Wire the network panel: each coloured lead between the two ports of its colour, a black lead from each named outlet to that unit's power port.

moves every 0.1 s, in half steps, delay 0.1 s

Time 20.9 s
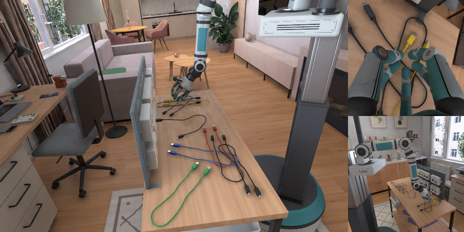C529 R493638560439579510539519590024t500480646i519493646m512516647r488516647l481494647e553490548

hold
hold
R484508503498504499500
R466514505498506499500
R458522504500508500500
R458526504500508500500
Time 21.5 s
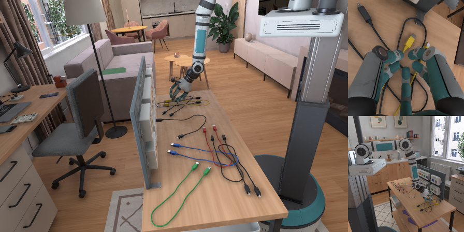C529 R490640561440579511541519589024t500480646i519493646m512516647r488516647l481494647e552493547

R466528505500506500500
R475526506500506500500
R485524505
R492518504
R497510501
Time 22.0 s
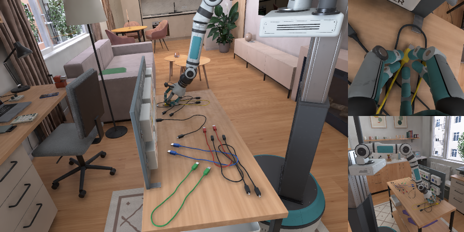C529 R481647562441579514546519587024t500480646i519493646m512516647r488516647l481494647e551502544

Rl497500501
Rt500503500i498501500m498497500r501498501l501501501
Rt500505500i496502500m497496500r501497501l502501501
Rm497496500r501497501
Rt500502500i498501500m499499499r499500500l499501501
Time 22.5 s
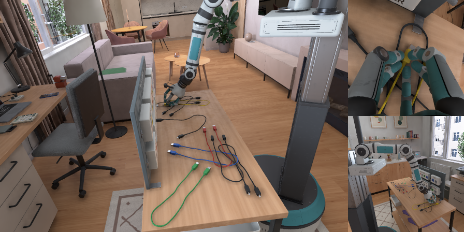C529 R480648562441579514546519587018t500482646i518494646m510515647r491514646l486494646e551504544

Rt500503499i496501498m497495498r502496498l503502499
Ri496501498m497496498r502495498
Rm497496498
R502500501t500502499l502503499
R502498501
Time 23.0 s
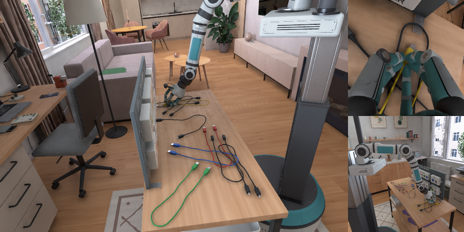C529 R480648562441579514546519587012t500485646i513496645m508511646r493512646l488494646e551504544

R502496501
R502492501
R502488501
R502484501
R504478501
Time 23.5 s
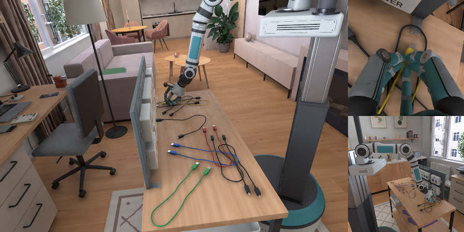C529 R480646562441579515546519587012t500485646i512496645m508511646r493512646l488494646e551502544

R504474501
R502470501
R502474501
R502488501
hold
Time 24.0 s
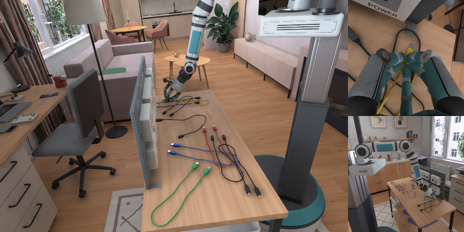C529 R480639562441579515546519587012t500485646i512496645m508511646r493512646l488494646e551495544

hold
R504486489500492500500
R510470474500482500500
R517460459500474500500
R523460449500468500500
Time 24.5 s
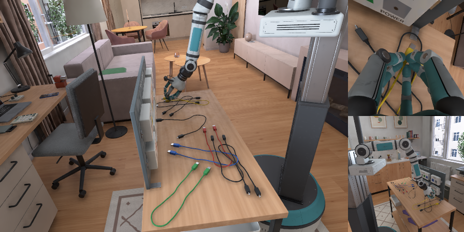C529 R481635558440579509538519590012t500485646i512496645m508511646r493512646l488494646e551491544

R528462440497464501500
R534468436498464499500
R540472436500464500500
R544478437500462500500
R546484438497462501500
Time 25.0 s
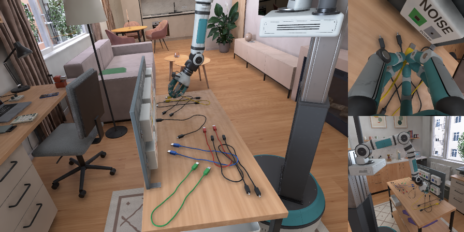C529 R490625541440579489507518598012t500485646i512496645m508511646r493512646l488494646e553479542

R548488439497462501500
R552492440500462500500
R553498443500462500500
R554502445498464499500
R555504448498464499500
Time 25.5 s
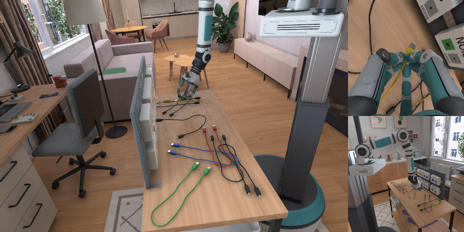C529 R503623523447579469472519594012t500485646i512496645m508511646r493512646l488494646e554474540

R556506450500462500500
R560510452500462500500
R561512454498464499500
R560516458498464499500
R560520462500462500500
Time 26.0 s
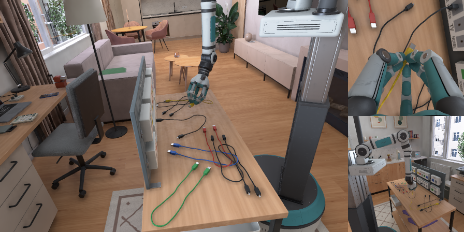C529 R519625509461579452442519579012t500485646i512496645m508511646r493512646l488494646e553475538

R562522463500462500500
R563524468498464499500
R563528472498464499500
R563532474500462500500
R561536478500462500500
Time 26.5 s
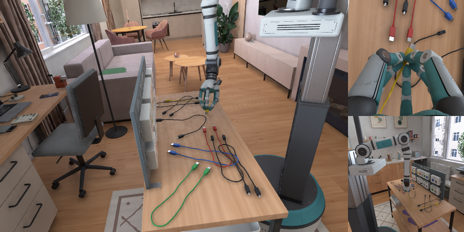C529 R534631500478579443420519557012t500485646i512496645m508511646r493512646l488494646e551481536

R560538481500462500500
R559542485500466500500
R552544491500476500500
R544546495500486500500
R530540498
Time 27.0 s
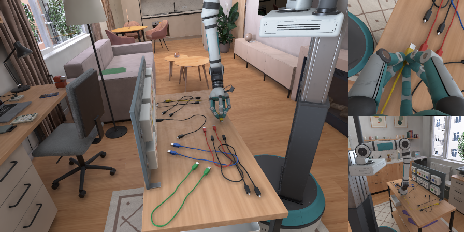C529 R551643495498579439406519528012t500485646i512496645m508511646r493512646l488494646e549491534

R517530500
R508516501500500500500
hold
R502502501
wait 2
R503498499t500501499i501500500m499499499r500498499l500502499
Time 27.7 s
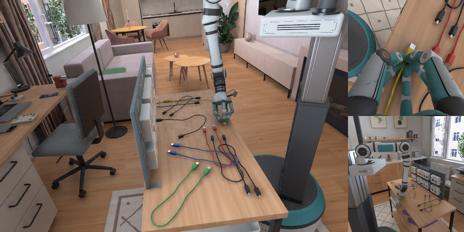C529 R554648495499579439405519526012t500485646i512496645m508511646r493512646l488494646e549498534

R501498496t500497500i505499501m502503500r497502500l496501500
R501496496t500495500i507498502m503505500r495504500l493500501
R503492499t500495501m504505501r495505501l493500501
R504484508l495499501
R501474520l498499500
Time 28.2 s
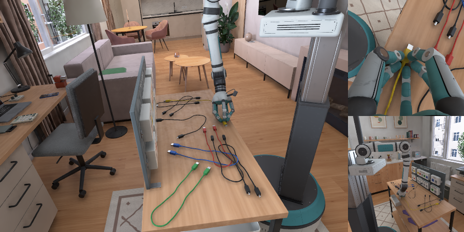C529 R554647494499579439405519526021t500481646i518494646m511515646r489515646l482494646e549497534

R501464532m500501500
R504460542r500500499
R504464553
R502474558
R503486539
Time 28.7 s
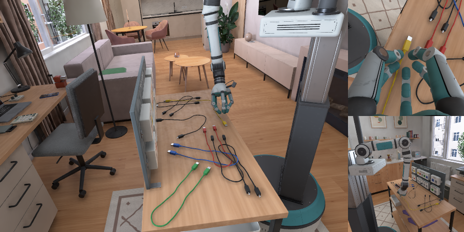C529 R555637504499579439405519527025t500479647i519494646m512517647r488517646l480493646e552487543

R503496514
hold
hold
hold
R505482508500504500500
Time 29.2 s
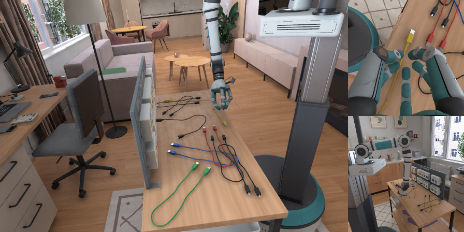C529 R555635508499579439405519526025t500479647i519494646m512517647r488517646l480493646e553485548

R504464518500508500500
R481460529500514500500
R454466539500520500500
R432474546499522502500
R423482547499522502500
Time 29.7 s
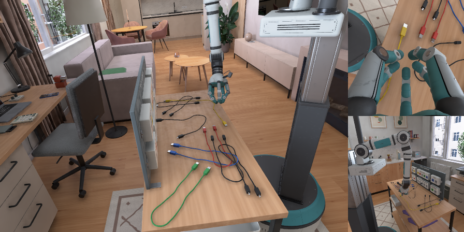C529 R550627515493579439409519536025t500479647i519494646m512517647r488517646l480493646e557477552

R417488546500522500500
R417494546500520500500
R415498546500518500500
R415500546499518502500
R416502544499520502500
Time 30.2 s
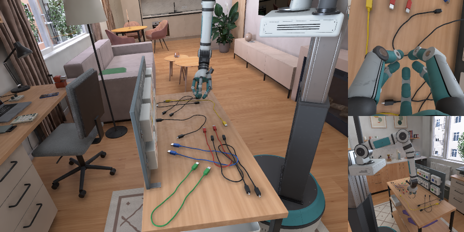C529 R526624527481579442418519553025t500479647i519494646m512517647r488517646l480493646e558476556

R416504544500520500500
R416508544500520500500
R416512544501520503500
R417520542501520503500
R419526541502520501500
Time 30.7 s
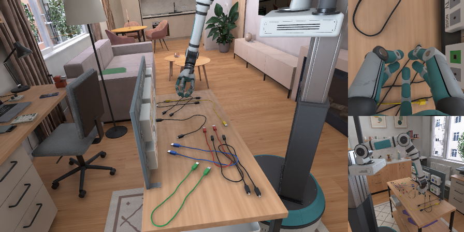C529 R502626540471579446429519567025t500479647i519494646m512517647r488517646l480493646e557484557

R431534537500520500500
R445542529499518502500
R465546519501512503500
R481542510501506503500
R495526502
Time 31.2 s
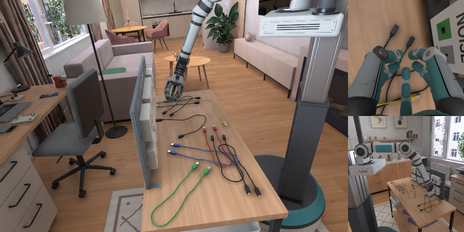C529 R484636548462579451440519578025t500479647i519494646m512517647r488517646l480493646e556499558

hold
hold
hold
R491506488
R480514474
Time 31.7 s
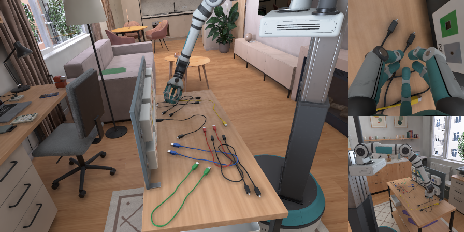C529 R483639549461579452441519578025t500479647i519494646m512517647r488517646l480493646e556503558

R475522463501498498500
R474526465
R479528471500498500500
R484526479499498502500
R490522486
